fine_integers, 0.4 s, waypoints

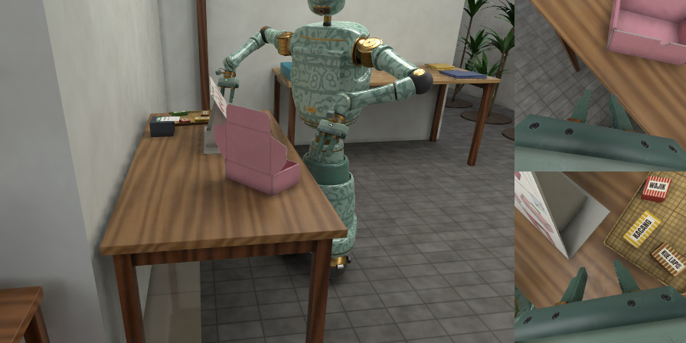R 257 -509 117, 36 18 -92, 28 -96 -8, 49. L 456 306 85, 53 1 -85, 1 -100 -1, 32. Base. Camera 1691 1182 641, -65 -65 -40, -71 70 1
25731,-50884,11724,-29195,-3961,-5832,4929,45595,30595,8496,-30113,-122,-8585,3241,0,0,0

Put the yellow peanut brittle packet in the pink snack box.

25767,-50798,11789,-29205,-3964,-5834,4929,45615,30683,8445,-30126,-128,-8575,3241,-579,-3091,320
